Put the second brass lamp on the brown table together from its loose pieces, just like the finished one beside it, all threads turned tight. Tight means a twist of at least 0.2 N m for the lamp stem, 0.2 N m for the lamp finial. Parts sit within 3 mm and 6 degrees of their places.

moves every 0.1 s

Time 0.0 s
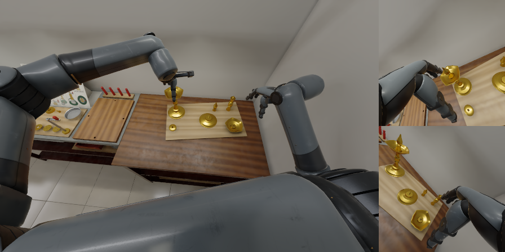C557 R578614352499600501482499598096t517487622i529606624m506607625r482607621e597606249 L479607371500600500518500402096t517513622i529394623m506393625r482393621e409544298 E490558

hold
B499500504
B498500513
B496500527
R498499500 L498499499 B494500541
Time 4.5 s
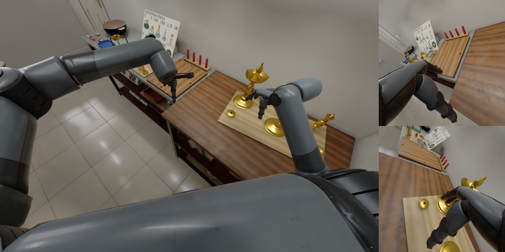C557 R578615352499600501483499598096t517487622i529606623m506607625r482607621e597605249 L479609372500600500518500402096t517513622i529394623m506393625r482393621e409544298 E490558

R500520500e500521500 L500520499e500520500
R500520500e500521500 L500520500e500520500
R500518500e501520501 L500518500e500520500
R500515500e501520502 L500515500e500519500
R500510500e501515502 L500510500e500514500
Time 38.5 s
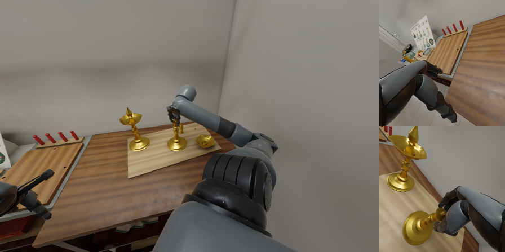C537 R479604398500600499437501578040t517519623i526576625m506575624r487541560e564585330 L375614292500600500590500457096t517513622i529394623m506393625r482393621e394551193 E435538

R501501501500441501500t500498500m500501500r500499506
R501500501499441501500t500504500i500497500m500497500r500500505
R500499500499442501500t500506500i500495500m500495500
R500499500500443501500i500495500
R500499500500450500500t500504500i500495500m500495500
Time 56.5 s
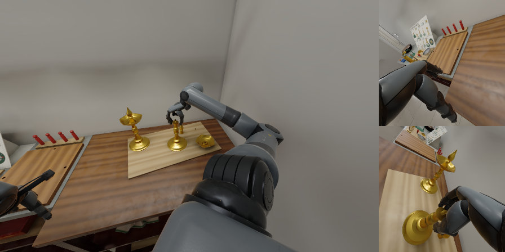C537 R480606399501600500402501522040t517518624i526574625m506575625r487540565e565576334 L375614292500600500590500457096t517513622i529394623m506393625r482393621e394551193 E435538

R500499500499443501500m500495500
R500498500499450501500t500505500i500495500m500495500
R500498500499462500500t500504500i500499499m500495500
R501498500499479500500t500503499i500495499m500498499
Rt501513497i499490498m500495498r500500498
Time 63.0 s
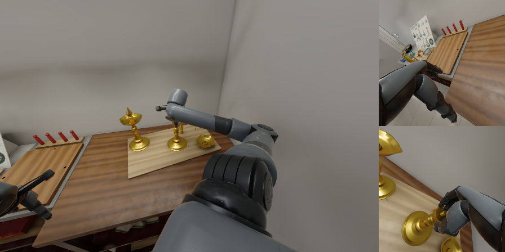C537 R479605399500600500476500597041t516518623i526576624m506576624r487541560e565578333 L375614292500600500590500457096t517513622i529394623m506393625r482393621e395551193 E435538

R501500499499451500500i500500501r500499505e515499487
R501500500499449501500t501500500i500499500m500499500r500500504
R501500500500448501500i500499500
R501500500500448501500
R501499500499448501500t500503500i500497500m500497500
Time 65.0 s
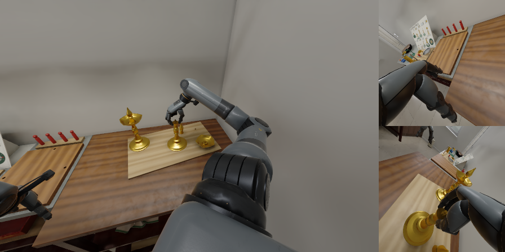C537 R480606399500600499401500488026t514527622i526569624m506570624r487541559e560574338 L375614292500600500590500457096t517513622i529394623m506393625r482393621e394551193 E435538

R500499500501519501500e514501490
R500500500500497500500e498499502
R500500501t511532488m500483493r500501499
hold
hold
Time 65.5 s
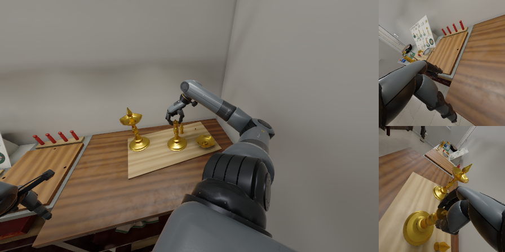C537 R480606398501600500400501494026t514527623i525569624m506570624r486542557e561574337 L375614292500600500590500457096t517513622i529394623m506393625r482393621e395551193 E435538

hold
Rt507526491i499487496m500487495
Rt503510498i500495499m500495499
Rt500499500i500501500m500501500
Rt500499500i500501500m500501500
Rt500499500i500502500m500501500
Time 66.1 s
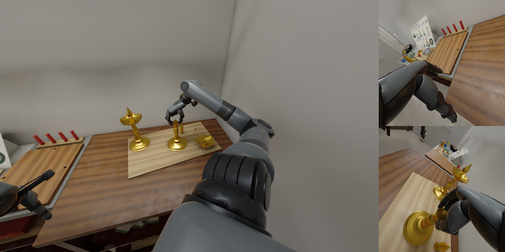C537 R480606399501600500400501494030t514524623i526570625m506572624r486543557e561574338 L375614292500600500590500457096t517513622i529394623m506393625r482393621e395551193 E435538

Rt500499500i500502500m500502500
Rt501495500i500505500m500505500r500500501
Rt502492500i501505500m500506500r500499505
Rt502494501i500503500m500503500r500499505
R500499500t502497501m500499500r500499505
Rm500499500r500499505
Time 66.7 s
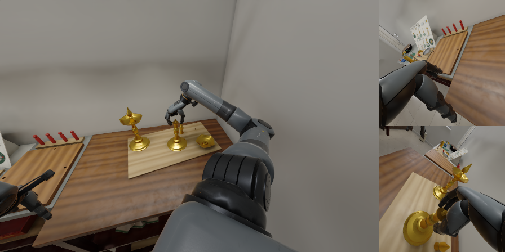C537 R480606399501600500400501494043t516517624i526576625m506577625r487541562e561574338 L375614292500600500590500457096t517513622i529394623m506393625r482393621e395551193 E435538

Rt501501500r500499504
R500499499
R500493499500501500500r500500501
R500485500500502500500r500500501
R501474500500504500500
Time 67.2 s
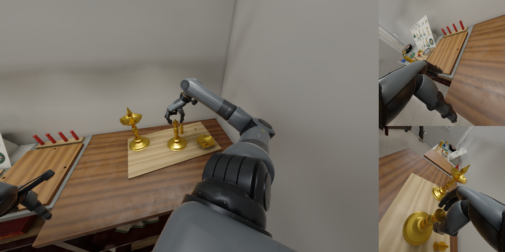C537 R480603398501600500400501496042t517518624i526576625m506576625r487540566e561574338 L375614292500600500590500457096t517513622i529394623m506393625r482393621e395551193 E435538

R504467500500506501500t500502500i500498500m500498500
R520482503501514506500t500508500i499492500m500492500
R538504505503522511500t500512500i499488500m500488500
R549522507504526513500t500508500i499492500m500492500
R551531506504526513500t501508498i500496499m500496499r500500499
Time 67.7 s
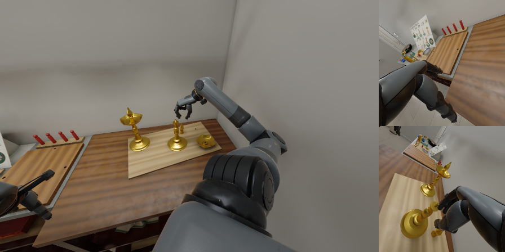C537 R493598401488599505404487525022t517527624i525566625m506566625r487540567e570583325 L375614292500600500590500457096t517513622i529394623m506393625r482393621e395551193 E435538

R549536502504526513500t500499500i500498500m500498500r500499500e522534440
R546538496505526512500t500502500i500498500m500497500r500499500e515532436
R543538486506526510500r500500501
R538537475507525508500t501511497i500494498m500495498r500501499
R534535469507524506500t499500500i500499500m500499500r500501500
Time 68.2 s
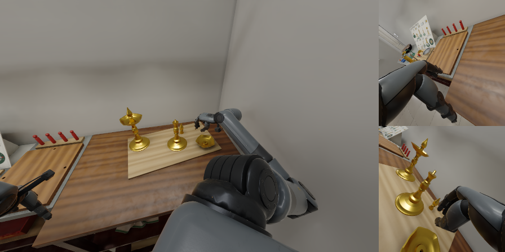C537 R517618396474593525432464564013t517532623i525562624m506562624r487540567e576601288 L375614292500600500590500457096t517513622i529394623m506393625r482393621e395551193 E435538

R530533467507523505500t500505499i500498499m500497499r500500499
R526530469506521505500t501511497i500495499m500494498r500500497
R521526473505518504500t500498501i500501501m500501501r500500501
R515525482504515503500t499494502m500504502e475505461
R510523491502512502500i500504501m500505502r500500502e484502476
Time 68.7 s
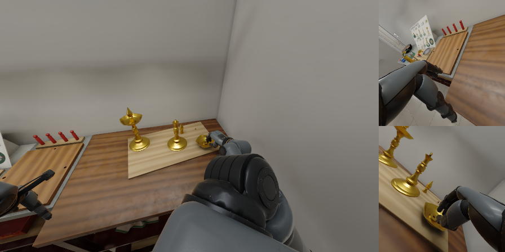C537 R530633383479587544463451579009t517535623i525561624m506560624r487540566e562609255 L375614292500600500590500457096t517513622i529394623m506393625r482393621e395551193 E435538

R505518498501507501500e490503491
R500512504500504500500e493505500
R498507504500502500500
hold
R500500500
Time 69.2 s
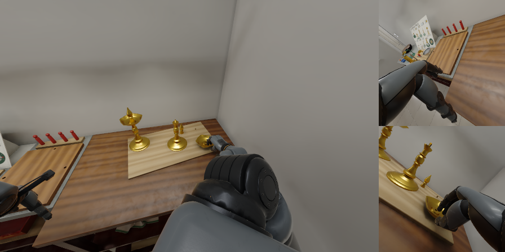C537 R531639383481586547469450581014t516532624i525562624m506562625r487540567e559610253 L375614292500600500590500457096t517513622i529394623m506393625r482393621e395551193 E435538

hold
hold
hold
hold
R500501501
hold
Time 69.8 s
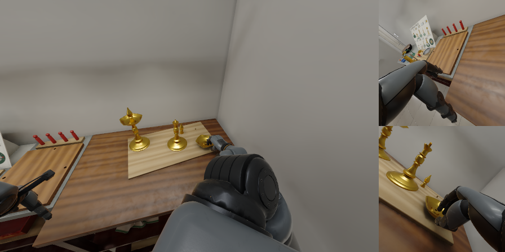C537 R531639383481586547469450581014t516532624i525562624m506562625r487540567e559610253 L375614292500600500590500457096t517513622i529394623m506393625r482393621e395551193 E435538

R501500500
hold
hold
R499503502
R498507505e504500506
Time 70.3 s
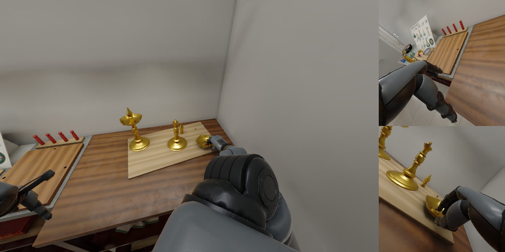C537 R531640384481586547469450581014t516532624i525562624m506562625r487540567e559610254 L375614292500600500590500457096t517513622i529394623m506393625r482393621e395551193 E435538

R497510507e507499509
R498512508e507499509
R498510507e506499508
R498507504t500503500i500498500m500497500e504499506
R499503502t500506500i500496500m500495500e502500503
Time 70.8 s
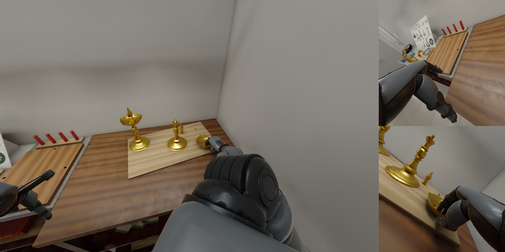C537 R530644387481586547469450581011t517534623i525561624m506561625r487540567e562610258 L375614292500600500590500457096t517513622i529394623m506393625r482393621e395551193 E435538

Ri500496500m500495500
Rt500504500i500495500m500494500
Rt500504500i500495500m500500499
Rt500501500i500499500m500498499
Rt502514495i500495497m500493496r500500499
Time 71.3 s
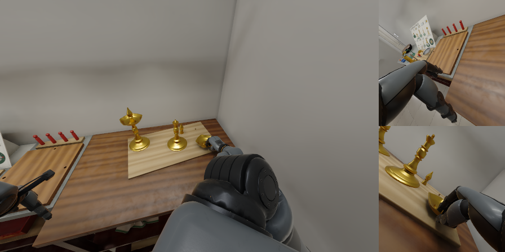C537 R530644387481586547469450581004t516537624i524558625m506558625r487540567e562610258 L375614292500600500590500457096t517513622i529394623m506393625r482393621e395551193 E435538

Rt504526488i499488494m500486493r500500497
Rt505535481i499482492m500481490
Rt505533482r500500497
Rr500500497
Rr500500497
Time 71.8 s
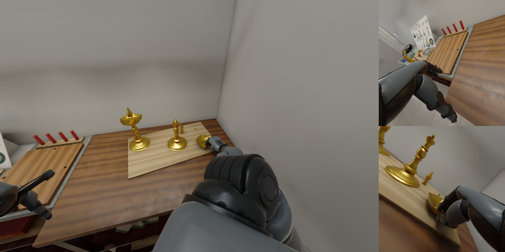C537 R530644387481586547469449580000t516540623i524556624m506557624r487541562e562610258 L375614292500600500590500457096t517513622i529394623m506393625r482393621e395551193 E435538

Rr500500497
hold
Rr500501497e490506499
Re479513497
Re474516497
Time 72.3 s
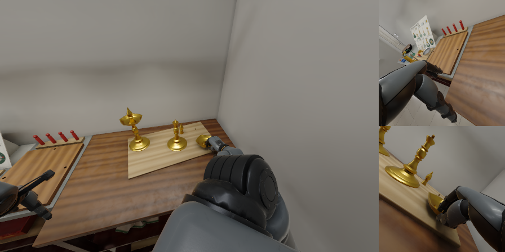C537 R530644387481586547469449580000t516540623i524556624m506557625r487541558e558612258 L375614292500600500590500457096t517513622i529394623m506393625r482393621e394551193 E435538

Rr500501498e472515498
R500501499e480510500
Re491504500
hold
hold
hold
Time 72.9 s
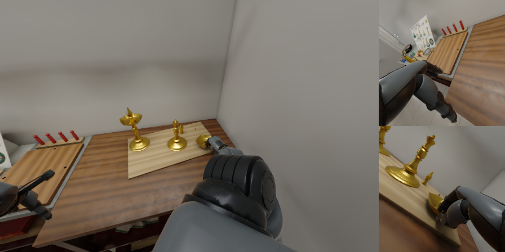C537 R530644387481586548469449580000t516540623i524556624m506557625r486542556e550617257 L375614292500600500590500457096t517513622i529394623m506393625r482393621e395551193 E435538

R501493500501499501500e513494500
R501483500504497503500e528485499
R501469499508494505500e544472499
R502461498511493506500e548464500
R501464498510493505500t505530484i498480491r500501500e538469501
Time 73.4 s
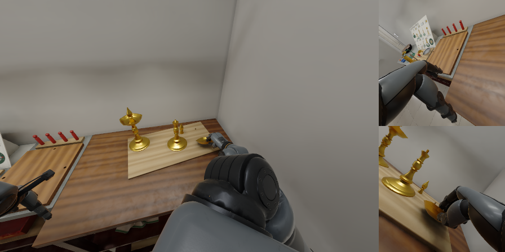C537 R530634387473580554467440572000t517543622i525559625m506558626r486542556e566606256 L375614292500600500590500457096t517513622i529394623m506393625r482393621e394551193 E435538

R500468499508494504500t505528485i498478490m500480488
R499473500507495504500
R500475500507495504500
R501477500507495505500e521474507
R495473502509491507500e482524500
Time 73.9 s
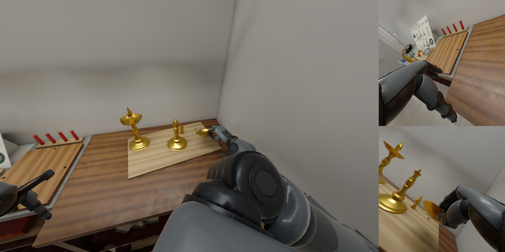C537 R531620387462570561465429561000t517543622i525559625m506558626r486543556e581590259 L375614292500600500590500457096t517513622i529394623m506393625r482393621e394551193 E435538

R485463504513484511500e463550507
R477461506515478513500t505527486e465547524
R469467511515473515500e472538546
R462472515513468516500e473532565
R457473518509465514500e476520577
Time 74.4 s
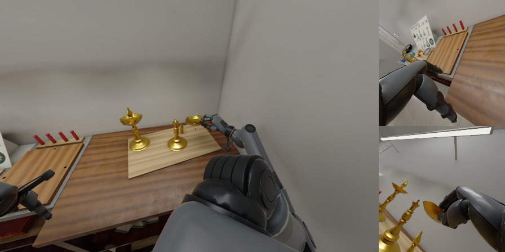C537 R516602392425543550465410526000t517543622i525559625m506558626r486543556e566611277 L375614292500600500590500457096t517513622i529394623m506393625r482393621e395551193 E435538

R456474518506465509500e482504580
R459475516503468505500e486491574
R465479513501473502500e485485565
R474488510500479501500e484486550
R483497507500484501500e485488537
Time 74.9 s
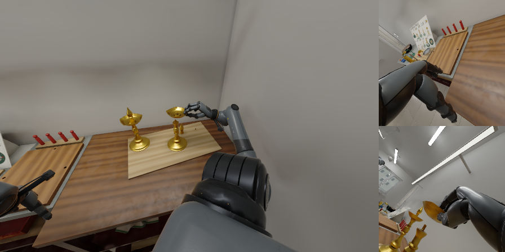C537 R496591399406535504466406502000t517543622i525559625m506558626r486543556e558608313 L375614292500600500590500457096t517513622i529394623m506393625r482393621e395551193 E435538

R492505503500490501500
R498508500500495501500t505526487i498478489m500479487
hold
hold
R501498499500500500500
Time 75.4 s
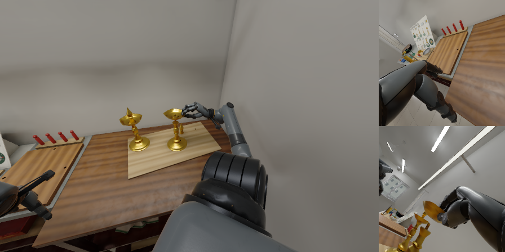C537 R493594400406534494466406499000t517542622i525559625m506557626r486543556e554606319 L375614292500600500590500457096t517513622i529394623m506393625r482393621e395551193 E435538

hold
R500500499502500501500
R500501498505500501500
R500502497507500501500
R500503497505500501500
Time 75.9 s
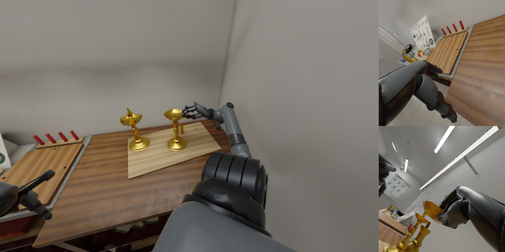C537 R493595399406535496465406493000t517542622i525559625m506557626r486543556e554606319 L375614292500600500590500457096t517513622i529394623m506393625r482393621e395551193 E435538

R500504498
R500504499
R501504499
R501504499
R500504499
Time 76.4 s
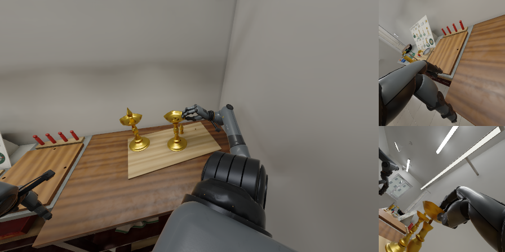C537 R493598399406535497466406492000t517542622i525559625m506557626r486543556e553607319 L375614292500600500590500457096t517513622i529394623m506393625r482393621e395551193 E435538

R500504499t504526487i498478489m500479486
R500504499
R500504499
R501504499
R501504499
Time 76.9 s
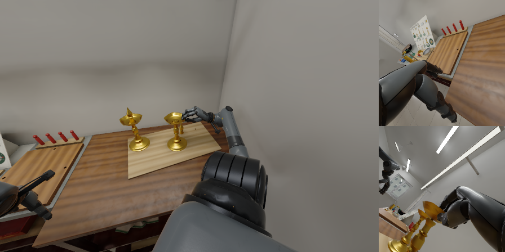C537 R493601399406535497466406492000t517542622i525559625m506557625r486543556e552607319 L375614292500600500590500457096t517513622i529394623m506393625r482393621e395551193 E435538

R500504500
hold
R500499499t504525488
hold
hold
